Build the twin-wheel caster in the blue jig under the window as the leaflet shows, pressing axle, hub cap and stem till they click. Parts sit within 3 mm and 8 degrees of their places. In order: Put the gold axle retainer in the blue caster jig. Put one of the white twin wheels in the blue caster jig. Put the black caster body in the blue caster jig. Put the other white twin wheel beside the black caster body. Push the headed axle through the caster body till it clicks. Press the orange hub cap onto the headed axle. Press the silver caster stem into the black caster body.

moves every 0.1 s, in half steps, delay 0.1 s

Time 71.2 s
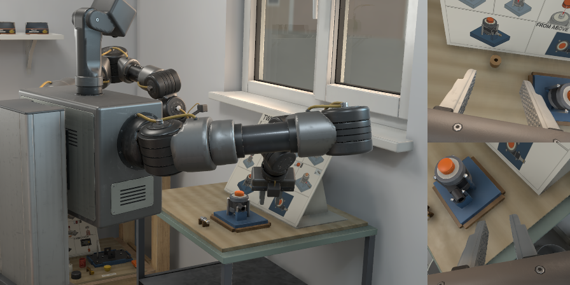C512 R537635669496577563600500507030e569566572 L500622737559576526539500408060e418552761

R377540547501450501500 L470506552500496500500
R380536541503462500500e494528605 L484504527
R387532534501472501500e489522599
R410522523e486516582
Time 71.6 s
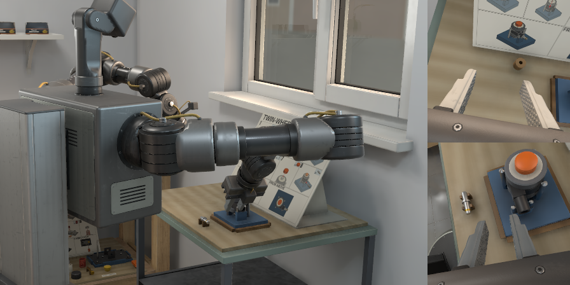C512 R513643679474577558591500542030e569573592 L494622748559576527542500409060e406555765

R436514516e487514566
R465506510e490506535
Re496504513 Le499492499
hold
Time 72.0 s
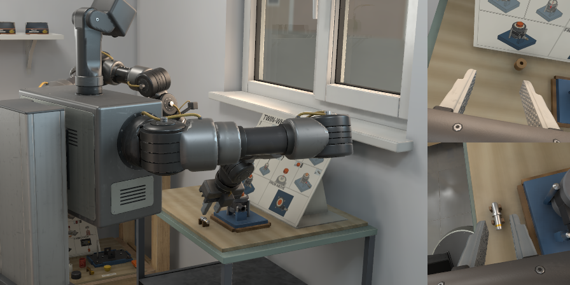C512 R499647683470577556588500547030e567575606 L494622749559576527542500409060e405556765

hold
R500502497500498500500 L499504499
hold
hold
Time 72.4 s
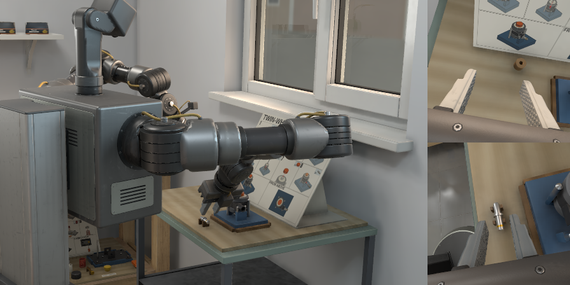C512 R499647683469577556588500547030e567575606 L494622748559576527542500409060e406554765

R500500500
R499512499
R497532500
R497544500500500500489
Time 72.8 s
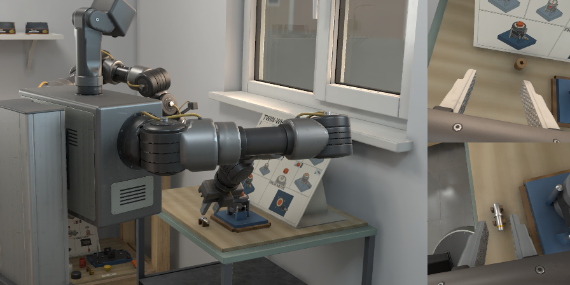C512 R499648683469577556588500548030e567576606 L494622748559576527542500409060e406554765

R497542500
R499528499
R499512499
hold
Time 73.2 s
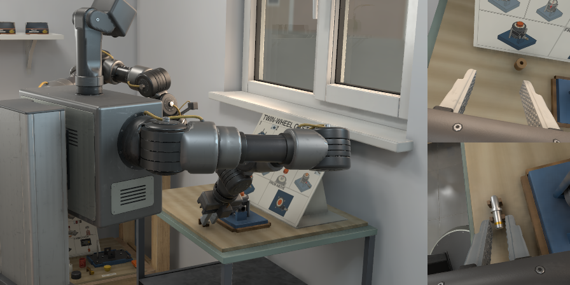C512 R498655683469577556588500548019e567583606 L494622749558576527542500409060e405554765

hold
R500500500500500500481
hold
hold
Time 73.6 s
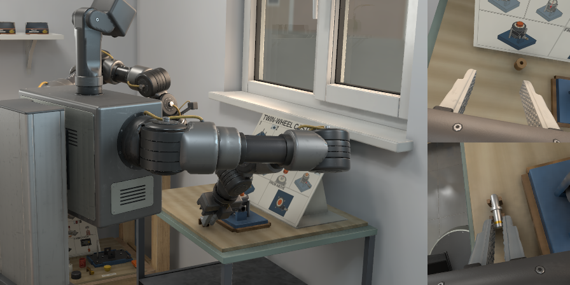C512 R498656683469577556588500548010e567584606 L494622748559576527542500409060e405554765

hold
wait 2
R504478499
R510456496
R524432490e507434476
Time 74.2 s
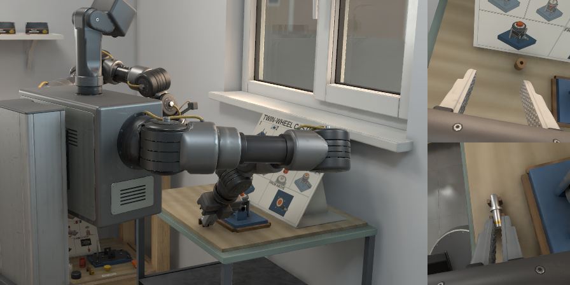C512 R499654683469577556588500548009e567583605 L494622748558576527542500409060e405554765

R538422482e510426450
R555424470e510432428
R564438459
R575468456
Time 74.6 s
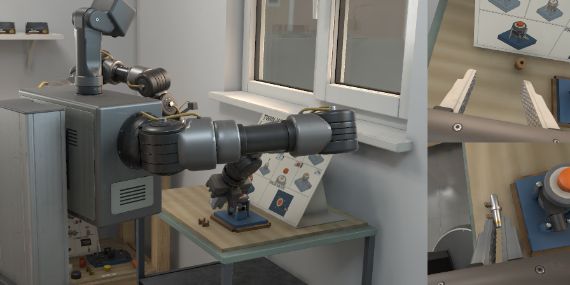C512 R506640679469577556588500548009e569570597 L493622749559576527542500409060e405554765

R579502457
R581532476
R572550496
R555548513
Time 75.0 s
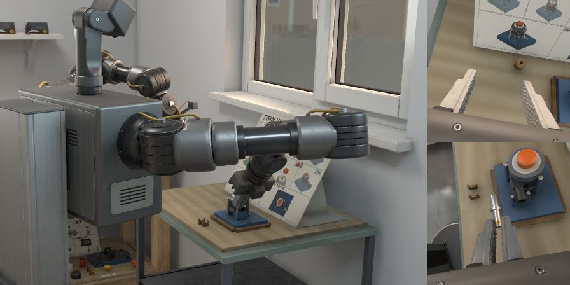C512 R521638672469577556588500548009e570570579 L494622748559576527542500409060e405554765

R538536518
R518516513
hold
R500500500
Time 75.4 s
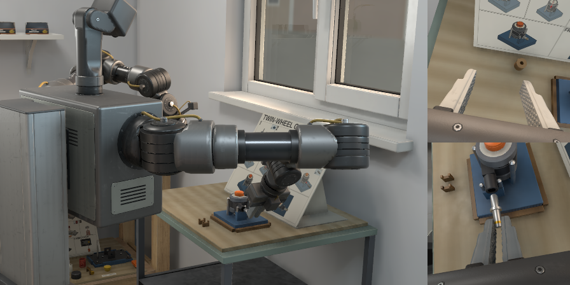C512 R530646674469577556588501548009e570575578 L494622749558577527542500409060e405554765

hold
hold
R494498508
R487498516
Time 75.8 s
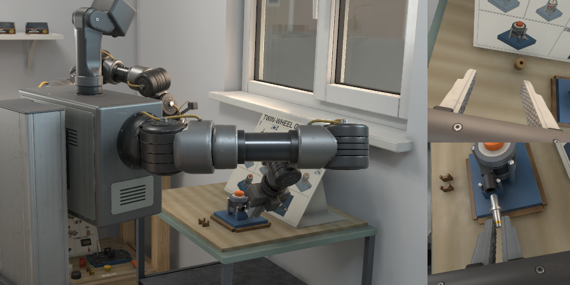C512 R530646674469577556588500548009e570575578 L494622748558576527542500409060e406554765

R486498520e500494525
R487500521e500496525
R489498520e500494523
R489498517
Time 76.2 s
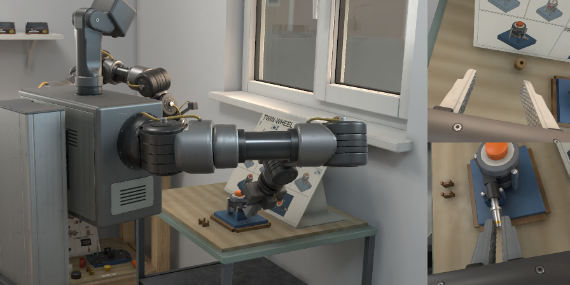C512 R527646678469577556588500548009e570574583 L494622748558576527542500409060e405554765

R490500516
R492500514
R493498518
R490498524
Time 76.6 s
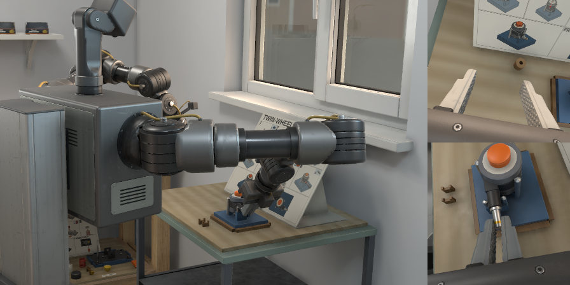C512 R526646680469577556588500548009e570574586 L494622748558576527542500409060e406554765

R490498524 L497502506
L496502507
R493498518
hold
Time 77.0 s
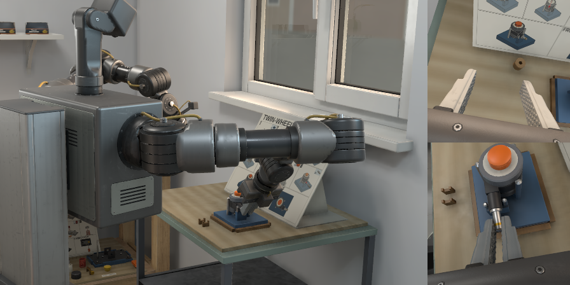C512 R525646681469578555588501548009e570574588 L494622748558576527542500409060e406554765

hold
R497498511
R501498504504500501513
R500498503 L499502504
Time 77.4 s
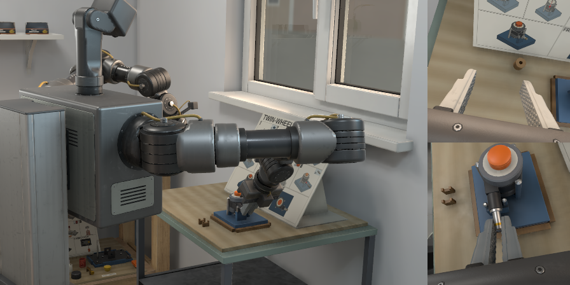C512 R525646681469578555588501548009e570574588 L494622748558576527542500409060e405554765

R500498503
L501500499
hold
R501500496 L503500497
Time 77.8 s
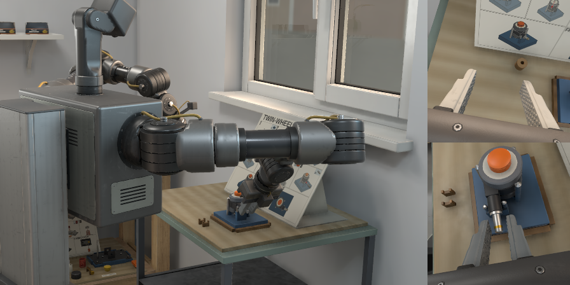C512 R525646681469577556588501548022e570574587 L493622749558576527542500409060e405554765

L501500499
R500500500
R500500503 L497500500
hold
